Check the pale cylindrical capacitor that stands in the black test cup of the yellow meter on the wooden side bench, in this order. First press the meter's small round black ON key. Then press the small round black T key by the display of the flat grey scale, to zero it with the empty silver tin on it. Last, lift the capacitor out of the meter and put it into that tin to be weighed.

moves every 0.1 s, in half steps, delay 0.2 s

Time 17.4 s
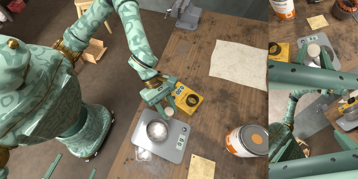C563 R441632252534506594586537466110e364669190 L517633289540571442418501443034e473579388

L480512487e510510492
hold
L497500499500502500500
hold
hold
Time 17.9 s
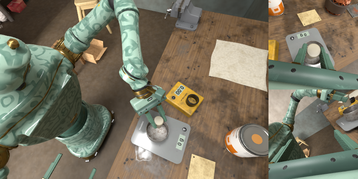C563 R441632252534506594586537466110e364669190 L510638283538571441416500446034e477582385

hold
hold
L501498502
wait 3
L499508492e509512496
L500520483e518522486
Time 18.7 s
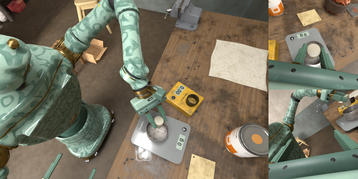C563 R441632252534506594586537466110e364669190 L511638283538571441416500446034e477583385

L501532480e520526481
L498540484e520530481
L498544490e520536492
L499542496e517534495
L500536500
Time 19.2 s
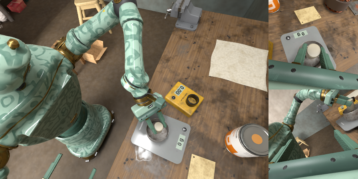C563 R441632252534506594586537466110e364669190 L511646279538571441416500446034e481588381

L498526501
L498518501
L498512501
hold
hold
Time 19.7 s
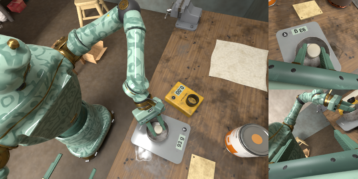C563 R441632252534506594586537466110e364669190 L511653279538571441416500446034e484594380

hold
L500500500500500500500
hold
hold
hold
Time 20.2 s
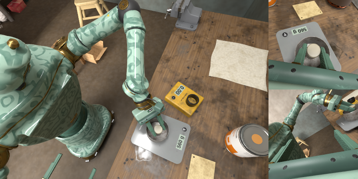C563 R441632252534506594586537466110e364669190 L511653279538571440416500446034e484594380

hold
hold
hold
hold
L500498500500500500510
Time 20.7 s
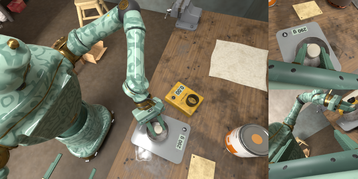C563 R441632252534506594586537466110e364669190 L511653279538571441416500446034e484594380

L498498501500500500509
hold
hold
hold
L498488505
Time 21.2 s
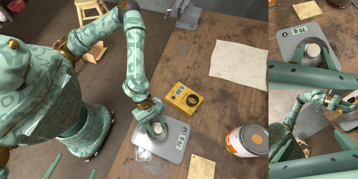C563 R441632252534506594586537466110e364669190 L511653279538571441416500446043e484594380

L495472509
L488448518
L484430524500500500515
L480422530
L480426530500500500514
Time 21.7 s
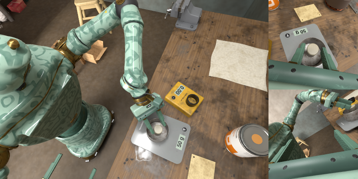C563 R441632252534506594586537466110e364669190 L509645282538571440416500446044e482591383

L481438527
L485452521
L492474512
hold
L500500500
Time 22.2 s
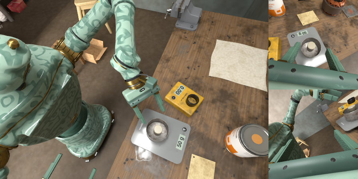C563 R441632252534506594587537466110e364669190 L505629288538571440416500446071e475583392

hold
hold
hold
hold
hold
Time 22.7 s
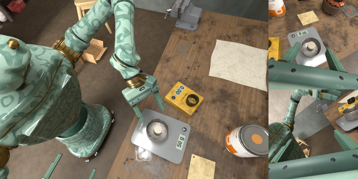C563 R441632252534506594587537466110e364669190 L505629288538571440416500446071e474583392

hold
hold
hold
hold
hold
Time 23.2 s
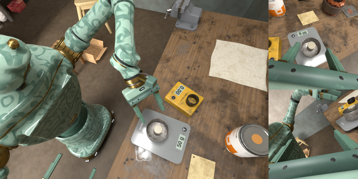C563 R441632252534506594586537466110e364669190 L505629288538571440416500446071e474583392

done
